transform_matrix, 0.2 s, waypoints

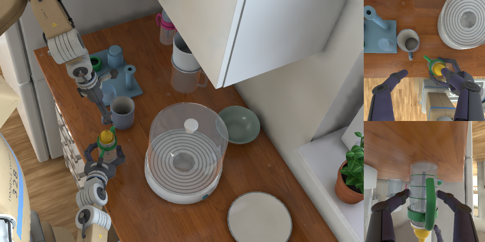R 402 117 63, 43 82 -38, -89 46 0, 52, tips 0 -37 146, 0 32 146. L 409 174 196, 23 -3 -97, 14 -99 6, 71, tips 0 44 146, 0 -43 147. Base. Camera 181 -718 1537, 27 48 -83, 93 -37 9
right matrix: -0.176 -0.887 0.426 0.402 -0.335 0.461 0.822 0.117 -0.925 0.002 -0.379 0.063; gripper: 0.052; thumb: 0.000 -0.037 0.146; index: 0.000 0.032 0.146
left matrix: 0.964 0.136 0.229 0.409 0.147 -0.989 -0.032 0.174 0.222 0.065 -0.973 0.196; gripper: 0.071; thumb: 0.000 0.044 0.146; index: 0.000 -0.043 0.147
base: 0.000 0.000 0.000

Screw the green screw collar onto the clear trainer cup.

right matrix: -0.178 -0.887 0.426 0.403 -0.337 0.461 0.821 0.117 -0.925 0.002 -0.381 0.063; gripper: 0.038; thumb: 0.000 -0.018 0.142; index: 0.000 0.007 0.140
left matrix: 0.731 0.662 0.162 0.427 0.673 -0.739 -0.018 0.274 0.108 0.122 -0.987 0.186; gripper: 0.072; thumb: 0.000 0.045 0.146; index: 0.000 -0.044 0.147
base: 0.000 0.000 0.001
